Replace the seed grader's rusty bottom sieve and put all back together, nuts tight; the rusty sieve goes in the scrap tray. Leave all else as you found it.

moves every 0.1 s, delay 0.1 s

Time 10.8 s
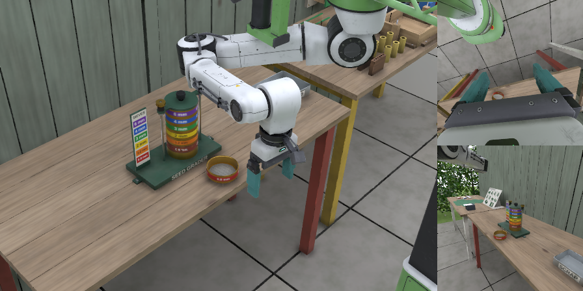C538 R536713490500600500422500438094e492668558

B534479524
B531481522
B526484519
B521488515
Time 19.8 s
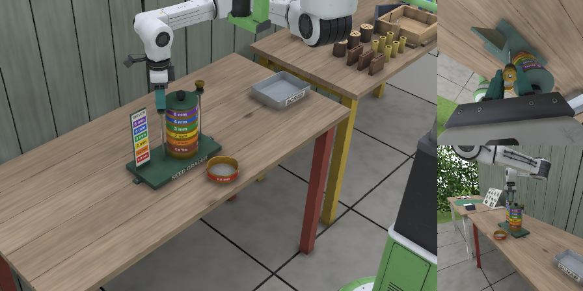C538 R463738606500600500481500598029e527676658

R500500499500446500500
R500500499500446500500
R500500499500447500500e499494501
R500500499500447500500
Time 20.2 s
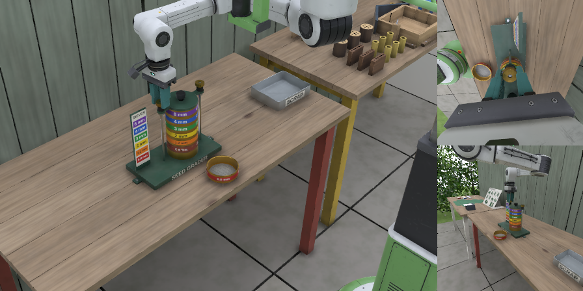C538 R463738606500600500416500554029e526671659

R500500499500447500500
R500500499500447500500
R500500499500446500500
R501500499500446500500
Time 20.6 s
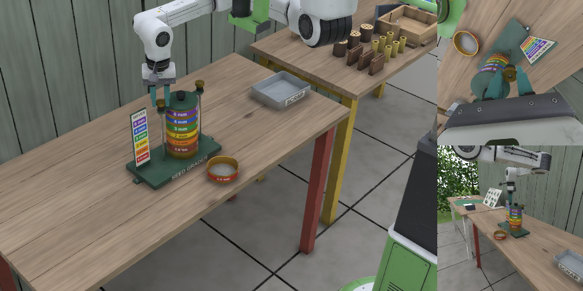C538 R463738606500600500402500478029e525668659

R501500499500447500500e500498500
R501500499500447500500
R501500499500447500500
R501500499500448500500
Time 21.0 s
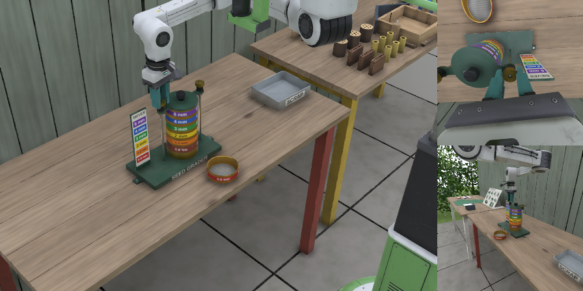C538 R463738606500600500448500415029e525666659

R501500499500457500500
R501500499500469500510
R501500499500483500509
R501500499500494500500
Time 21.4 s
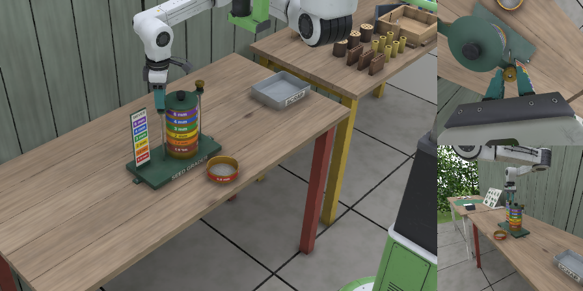C538 R463738606500600500502500400029e524664659

hold
R500499500500504500500
R500499500500523500500
R500500500500544500500e501506500
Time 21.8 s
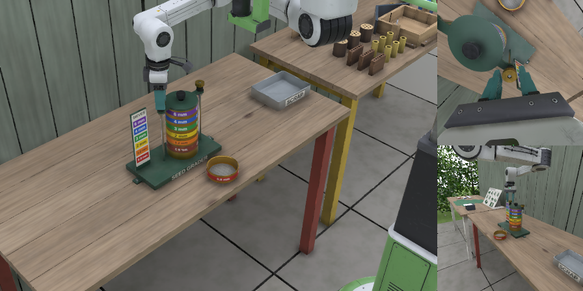C538 R463738606500600500498500400038e524663659

R500500500500554500500
R500499501500556500500
R500499500500556500500
R500500500500556500500e502509500
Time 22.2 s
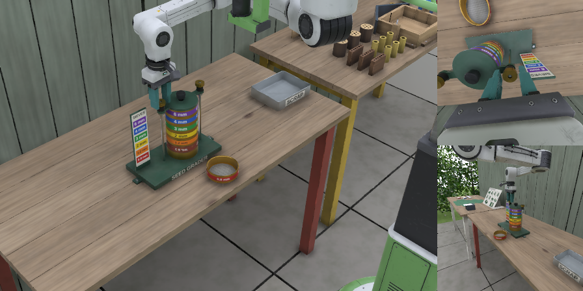C538 R463737606500600500427500432038e525665659

R500500500500555500500
R500500500500555500500
R500500500500556500500
R501500500500556500500
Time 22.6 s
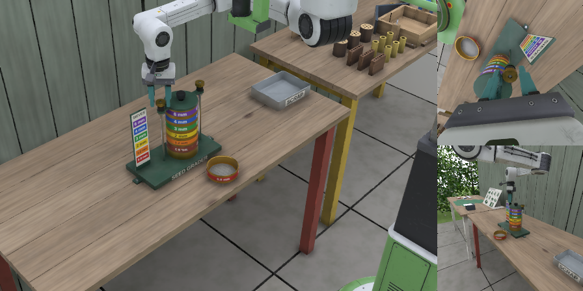C538 R463738606500600500400500508038e525669659

R501499500500556500500e503510500
R500499500500555500500
R500500500500555500500
R500500500501556500500
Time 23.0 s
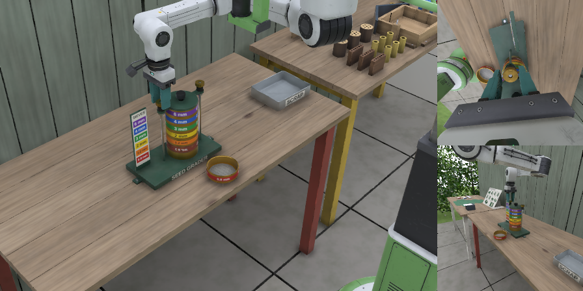C538 R463738606500600500439500579038e526672659

R500500499500556500500e501510498
R500500499500555500500
R500499500500555500500
R501499500500556500500e502511498
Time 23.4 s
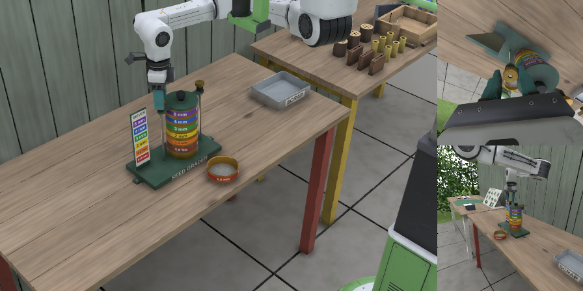C538 R463738606500600500518500598038e527676658

R501500500501556500500
R500500500501555500500
R500500499500555500500e502515496
R500500500500556500500
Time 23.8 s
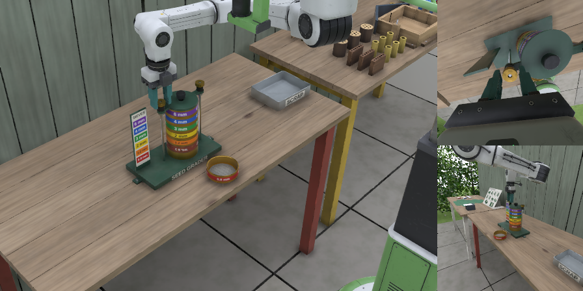C538 R463738606500600500585500553038e528681657

R500500500500556500500
R500499500500554500500
R500499500500544500500
R500500500500532500479
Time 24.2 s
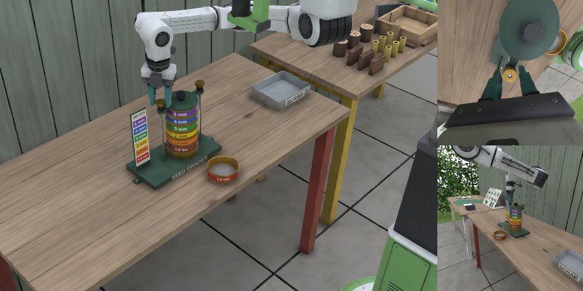C538 R463738606500600500597500475038e529687656

R500500499500518500500
R501500499500507500500
hold
hold
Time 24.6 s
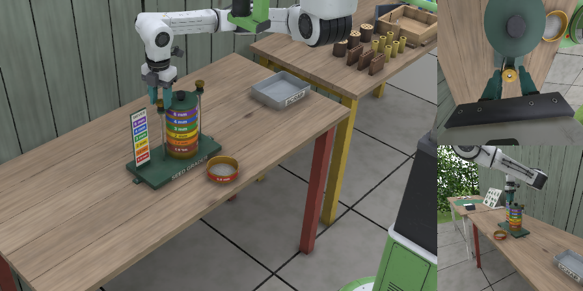C538 R463738606500600500588500453035e529689655

hold
hold
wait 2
R501499500500477499500
R501499500500453499500
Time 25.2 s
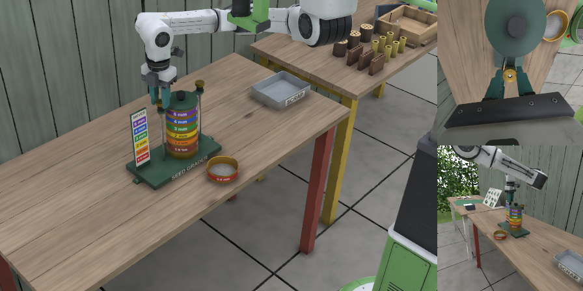C538 R463738606499600500588500453029e529689655

R501499500500444500500e498488504
R501499500500444500500
R500499500500444500500
R500499500500444500500
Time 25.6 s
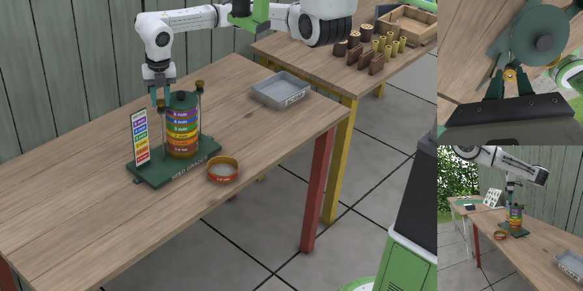C538 R463738606500600500596500527029e528684657

R500499500501445500500
R500499500501445500500
R500499500500444500500e498491501
R500499500500444500500
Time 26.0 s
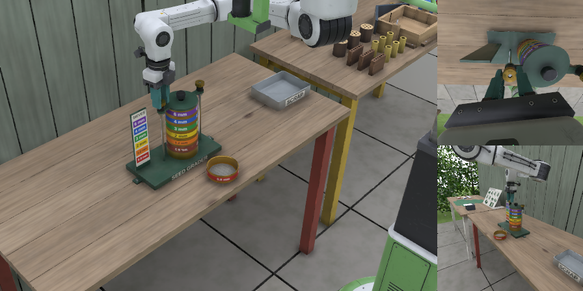C538 R463738606500600500545500589029e527678658

R500499500500444500500
R500499499500444500500
R500499499500444500500
R500499499500444500500
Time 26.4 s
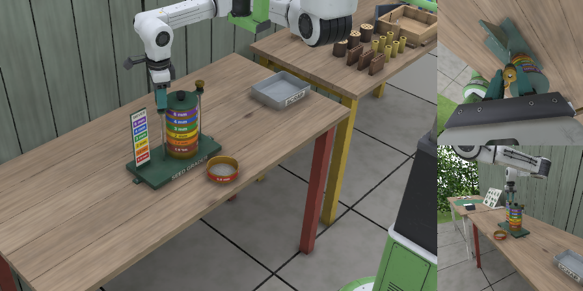C538 R463738606500600500463500593029e526674659

R500499499500444500500e498494500
R500499499500444500500
R500499499500444500500
R500499499500444500500
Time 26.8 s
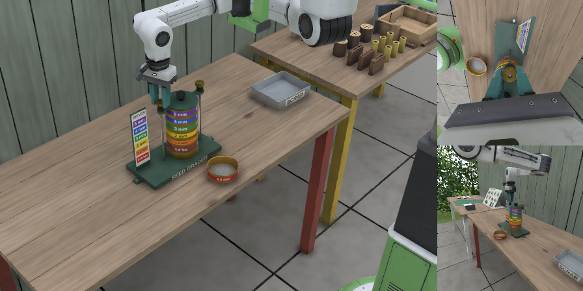C538 R463738606500600500406500535029e526670659

R500499499500444500500
R500499499500444500500
R501499499500444500500e499496500
R501499499499444500500
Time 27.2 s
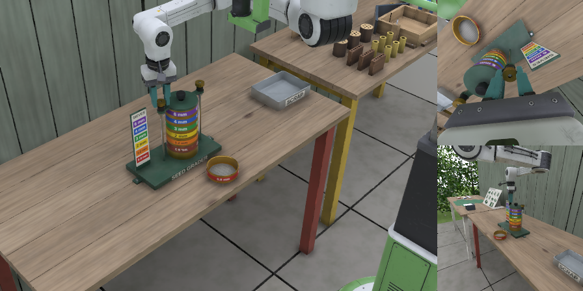C538 R463737606500600500411500454029e525666659

R501499499499444500500
R501499499500446500500
R501499499500456500500
R501499499500468500510
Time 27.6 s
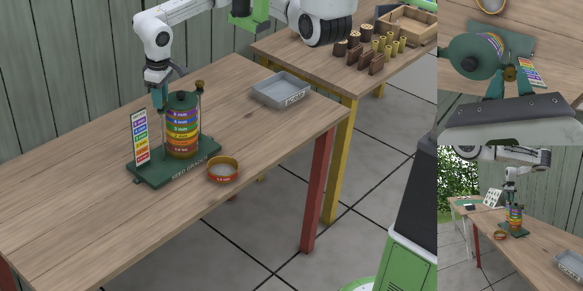C538 R462737606500600500474500403029e524664659

R501499499500483500509
R501499499500494500500
hold
R500500500500504500500
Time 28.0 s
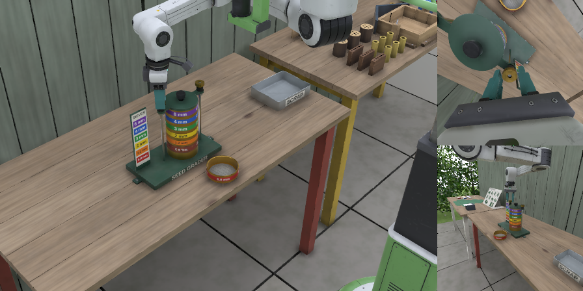C538 R463737606500600500505500400039e524663659

R500500500500524500500
R500500500500544500500e501507500
R500500500500554500500
R500500500500556500500
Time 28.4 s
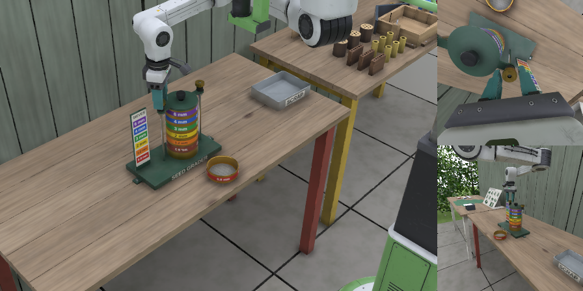C538 R463737606500600500471500404038e524664659

R500499500500556500500
R501500500500555500500e502508500
R501500500500555500500
R500500500500556500500
